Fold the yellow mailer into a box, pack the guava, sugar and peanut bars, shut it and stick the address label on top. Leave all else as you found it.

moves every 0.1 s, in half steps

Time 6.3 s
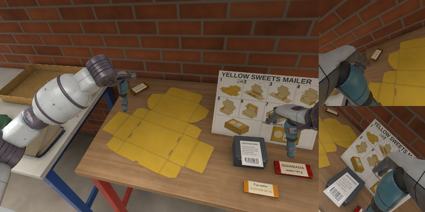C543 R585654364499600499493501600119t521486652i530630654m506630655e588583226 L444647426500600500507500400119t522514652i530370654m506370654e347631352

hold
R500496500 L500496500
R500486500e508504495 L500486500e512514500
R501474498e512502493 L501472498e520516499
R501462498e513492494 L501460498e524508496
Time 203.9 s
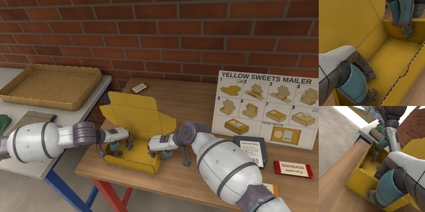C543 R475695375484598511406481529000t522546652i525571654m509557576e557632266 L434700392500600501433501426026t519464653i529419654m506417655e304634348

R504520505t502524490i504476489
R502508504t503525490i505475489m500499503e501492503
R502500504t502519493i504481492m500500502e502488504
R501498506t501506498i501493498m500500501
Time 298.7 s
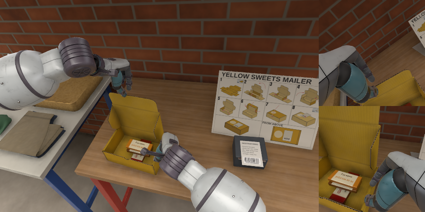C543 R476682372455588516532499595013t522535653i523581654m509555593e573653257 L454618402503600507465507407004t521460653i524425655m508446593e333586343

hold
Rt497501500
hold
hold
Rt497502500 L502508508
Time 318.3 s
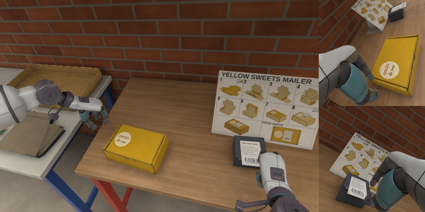C543 R565668343510587549530451582013t521535653i523581655m509555593e605616193 L414663402500600500408500460013t521466654i523419654m509446593e304589321

Li500499500
Lt500499499
hold
R500506500503500499500
R499526497517500496500
R494544494528500494500
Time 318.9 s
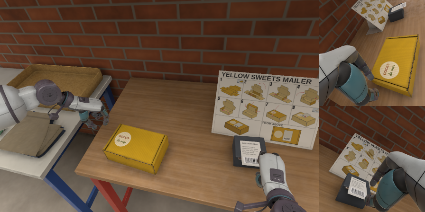C543 R565670343511584552530447579013t521535653i523581655m509555593e605617192 L414663402500600500408500460012t521465653i523419655m509446593e304589321

R491556492533498493500e483548482
R492554497535498494500e480558487
R496556507532500495500e476568496
R497552519527500496500
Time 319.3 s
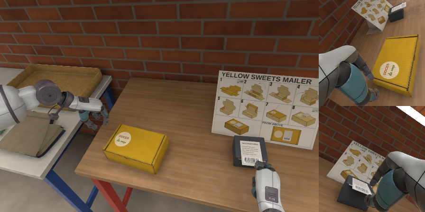C543 R564680343513570570527430566013t521535653i523581655m509555593e601628189 L414663402500600500408500460012t521465653i523419655m509446593e304589321

R501532539517500496500
R506518549
R508506550
R507504538
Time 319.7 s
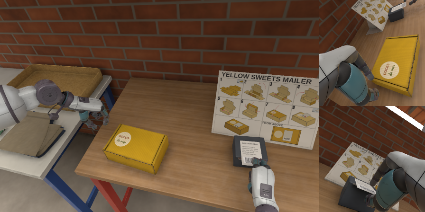C543 R565685352515565575526425560013t521535653i523581655m509555593e597638195 L414663402500600500408500460012t521465653i523419655m509446593e304589321

R504500519
hold
R500500500
R500500500t501502500i500498500
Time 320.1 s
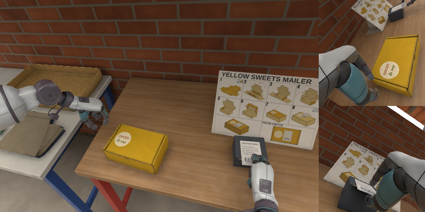C543 R565685355515565575526425560013t521535653i523581655m509555593e597640196 L414663402500600500408500460012t521465653i523419655m509446593e304589321

Rt500505500i500496500
Ri500496500
Rt500504500i500496500
Rt500504500i500496500
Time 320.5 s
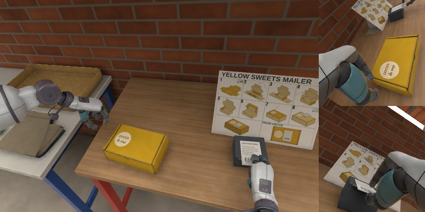C543 R565685355515565575526425560006t521540653i523577655m509555593e597640196 L414663402500600500408500460012t521465653i523419655m509446593e304589321

Rt501500500i500499500
Rt501505499i501495499m500499499
Rt500501500i500498500m499500500
Rt500503499i501497499
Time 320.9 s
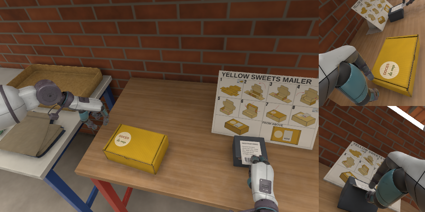C543 R565685355515565575526425560000t522543653i524573654m509554592e597640196 L414663402500600500408500460012t521465653i523419655m509446593e304589321

Rt499498501i499502501m500500501
Rt499501501i500499501
Rt499500500i500499500
Rt500501500i500499500
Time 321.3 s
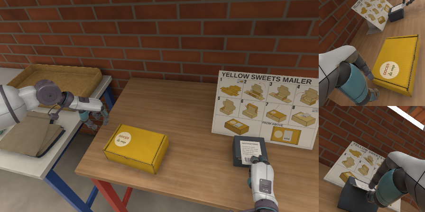C543 R565685355515565575526425560000t521543653i524573655m509554593e597640196 L414663402500600500408500460012t521465653i523419655m509446593e304589321

Rt500502499i500498499
Rt501508498i501493498m500500498
Rt501513496i502487496m500499496
Rt501514496i502487496
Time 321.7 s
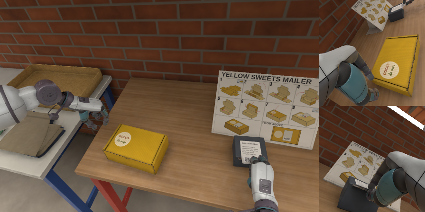C543 R565685355515565575526424560000t522548652i525568654m509554591e597640196 L414663402500600500408500460012t521465653i523419655m509446593e304589321

Rt501510497i502490497m500500496
Rt501512496i502488495m500500496
Rt501513496i502487495m500500496
Ri502486495m500500496
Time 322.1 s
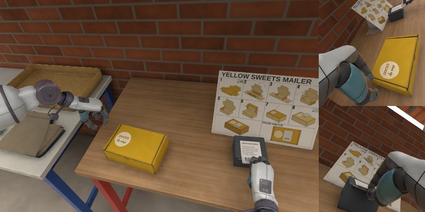C543 R565684355515565575526424560000t522549652i525567654m509554586e597640196 L414663402500600500408500460012t521465653i523419655m509446593e304589321

Rt502513495m500500496
Rt502514495m500500496
Rm500500497
Rm500501497
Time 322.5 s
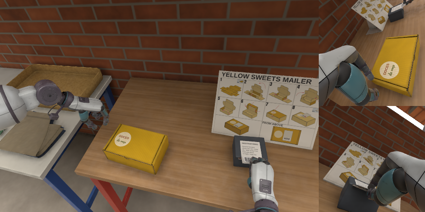C543 R565684355515565575526424560000t522550652i525566654m509554581e597640196 L414663402500600500408500460012t521465653i523419655m509446593e304589321

hold
hold
hold
R500494500
R500486500
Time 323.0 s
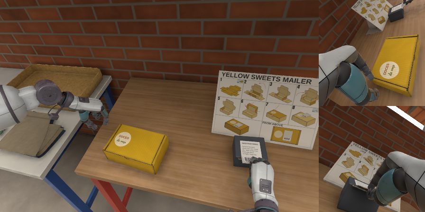C543 R565684355515565575526424560000t522550652i525566654m509555579e597640196 L414663402500600500408500460012t521465653i523419655m509446593e304589321

R501476503e508482503
R501470503i503485494m500501499e509480504
R500464504e509480504
R500462504
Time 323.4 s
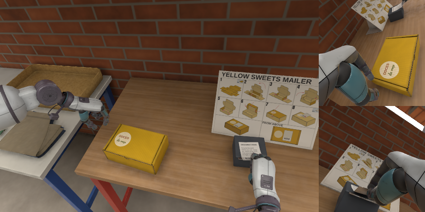C543 R565678356515565575526425560000t522551652i526566654m509556578e598636197 L414663402500600500408500460012t521465653i523419655m509446593e304589321

R502450508t501510497i501488496
R503444507
R500428500
R497414493e519452493
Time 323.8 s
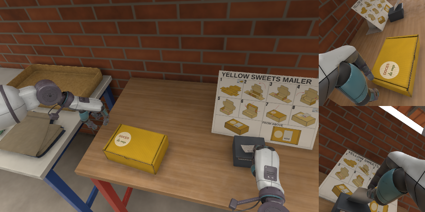C543 R566665356515565575526425560000t521550652i525566654m509556578e601632197 L414663402500600500408500460012t521465653i523419655m509446593e304589321

R496410481e520442487
R496418473e517444480
R494450480e511466483
Re504486493
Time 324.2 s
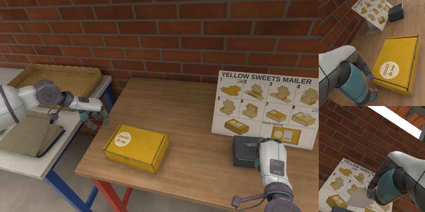C543 R565651352515565575526425560000t521550652i525566654m509556578e604621194 L414663402500600500408500460012t521465653i523419655m509446593e304588321

Rt502511496i502488495
hold
hold
R501500498
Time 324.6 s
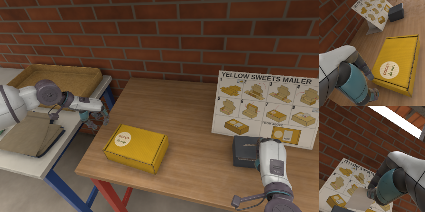C543 R565651353514565575526425560000t521551652i525566654m509556578e604621194 L414663402500600500408500460012t521465653i523419655m509446593e304588321

R501498498
hold
R502498501
hold
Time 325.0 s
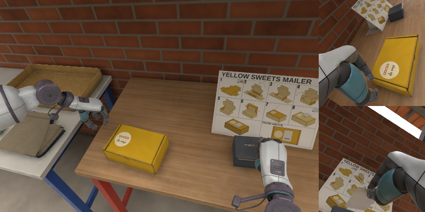C543 R565651352515565575526425560000t521551652i525566654m509556578e604621194 L414663402500600500408500460012t521465653i523419655m509446593e304588321

hold
hold
R460504514
R419506529500502500500
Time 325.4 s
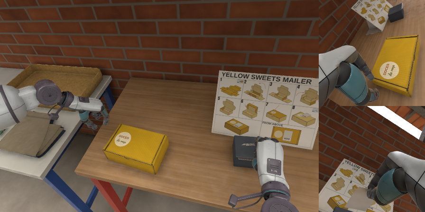C543 R563651353515565575526424560000t521551652i525566654m509556578e604623195 L414662402500600500408500460012t521465653i523419655m509446593e304588321

R395510537500504500500t502512496i502487495e472584580
R397506538501506498500e466580585
R398506536500506500500e460580588
R398504536500506500500e451580590
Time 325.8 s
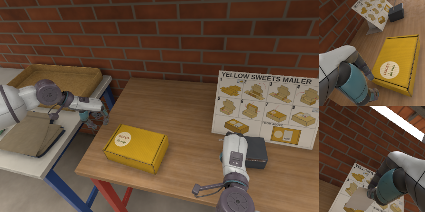C543 R539653362517565574528425559000t521551652i525566654m509556578e597639212 L414663402500600500408500460012t521465653i523419655m509446593e304589321

R397506534500506500500e444578590
R398504536501506498500e438572593
R398504536500506500500e433566593
R396506535500506500500e427562591
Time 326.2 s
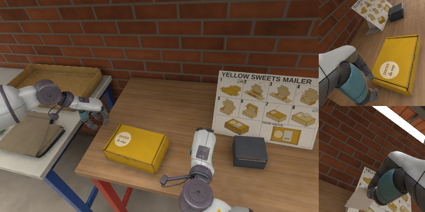C543 R519654369520565573530425558000t521551652i525566654m509556578e585654231 L414663402500600500408500460012t521465653i523419655m509446593e304589321

R399502535500506500500e421558589
R397502534500506500500e416552586
R399504535500506500500e412546584
R399502535500506500500e409540582
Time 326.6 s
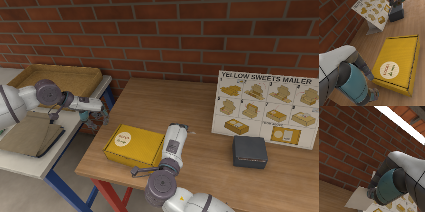C543 R498654376524565572533425557000t521551652i525566654m509556578e568665249 L414663402500600500408500460012t521465653i523419655m509446593e304588321

R399504535500508500500e407536578
R397502534e403528576
R397504534501506498500e404522571
R399506535500506500500t503513495i503486494e402518567
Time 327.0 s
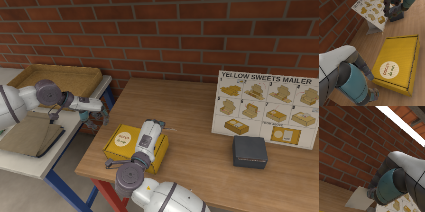C543 R477655383527565571535424555000t521551652i525566654m509556578e548671264 L414663402500600500408500460012t521465653i523419655m509446593e304589322

R399504535500506500500e402514563
R402508534i503485494e406510554
R418524528e424510537
R438536519e446510517 L507500500500502500500
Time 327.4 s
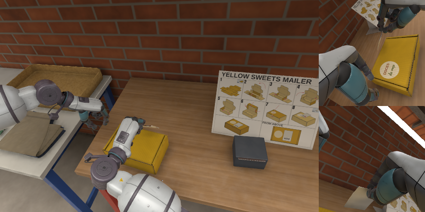C543 R459658389529565570536424554000t522551652i527565654m509556578e530674275 L414663402500600500408500460012t521465653i523419655m509446593e304589321

R465540503e471512500 L540504497503512499500
R485536490e490512489 L577508495506522502500
R496534483 L598512492509532501500
R496534481 L600512493511536502500
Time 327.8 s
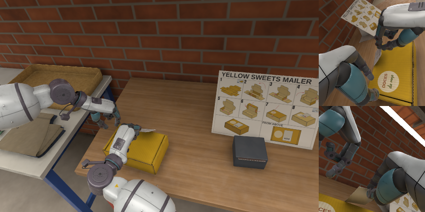C543 R455665388529565571536424554000t522550652i527565654m509556578e526676274 L429664401500600505403501477012t521465653i523419654m509446593e312590328

R492530478 L595512493511536502500
R490528475 L593512493512536500500e567512548
R490526475 L591516495512538500500e569512544
R491530477 L591520495512538500500e572516544
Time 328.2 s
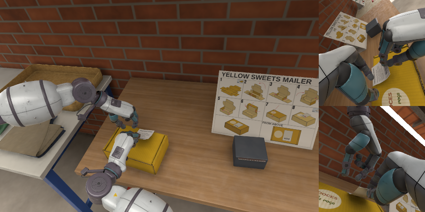C543 R453671382529565571536424554000t522551652i527565654m509556578e525679270 L448667400501599513400501503012t521465653i523419655m509446593e325593338

R491532480 L583534494509534501500e567526536
R493536481 L565548495507530500500e557528530
R494530484 L537550498506518499500e537528517
R494534484 L511550498
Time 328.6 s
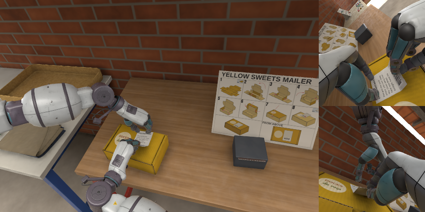C543 R452678379529565571536424554000t522551652i527565654m509556578e525682267 L460677399503599517402500521012t521465653i523419655m509446593e337598344

R494518491 L500534500
L498524499500500500500
L500516500
L499516502
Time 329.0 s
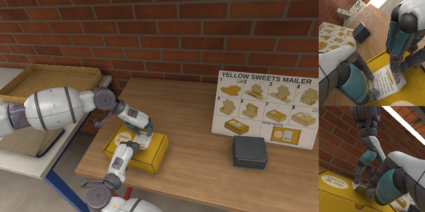C543 R451680378529565571536424554000t522551652i527565654m509556578e525683265 L460680399504598517402500521012t521465653i523420654m509446593e338601344

Rt503514496 L499520502
L496524500i499498501
R501502503 L494526491t500498500i499499501m500500499
L490526482t501495499i501503499m500500497
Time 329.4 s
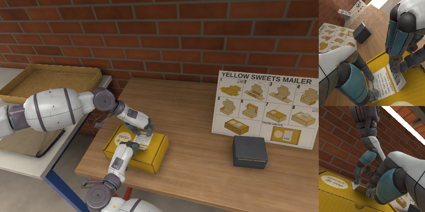C543 R451679378528565571536424554000t522551653i527566654m509556578e525683265 L460680399505598518402501520011t521465653i523421654m509446592e337602344

L486526474t501491498i501506498m500501496
L485526471t502494499i501505499m500500496
L489524481t502496500m500500496e491494496
Li500502500m500500496e498496499
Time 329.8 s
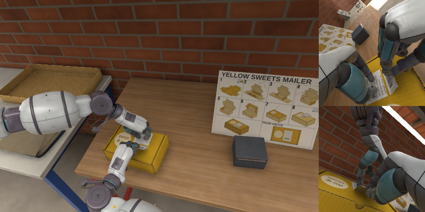C543 R451680378528565571536424554000t522551653i527566654m509556578e525683265 L458681395505598518402501520001t520457651i524425653m509446588e334601342

Lt502501501i500500501m500500496
Lt501503501i499499501m500500496
Rt503510496i501488495 Lt501505501i499497501
Rt501503499i500496499 Lt501505501i499496501m500499500
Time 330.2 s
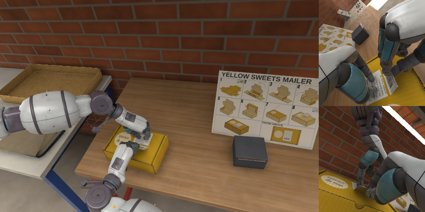C543 R451680378528565571536424554000t523551652i526566654m509556578e525683265 L458681395505598518402501520001t521457652i524426653m509446583e334601342

Rt500499500i500501500 Lt501506501i499495501m500500502
Li499495502m500500504
Rt500499500i500501500 Li499495502m500500504
Rt500499500i500501500 Lt501505502m500500504
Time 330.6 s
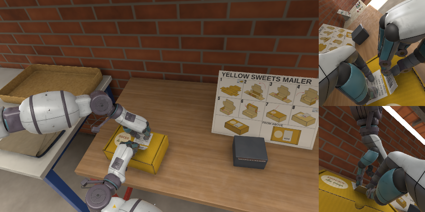C543 R451680378528565571536424554000t522550652i526568655m509556578e525683265 L458681395505598518402501520005t521460652i524425653m509446587e334601342

Rt500496500i500503500
Rt500492501i499507500m500499504 Lm500500502
Rt499491501i498506500m500498508 Li499495501m500500502
Rt499491501m500499510 L497524498
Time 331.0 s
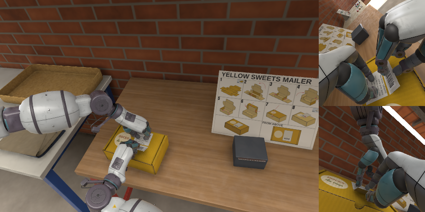C543 R451679378529565571536424554000t522543653i525573655m509554582e525683265 L458681395504598518402501520004t521460652i524425653m509446590e334600342

R501502503t500493500i499502500m500500508
R500498500t500493500i499503500m500500506 Lt501505501
R499494497m500500504 Lm500500501
R494494487e502500501
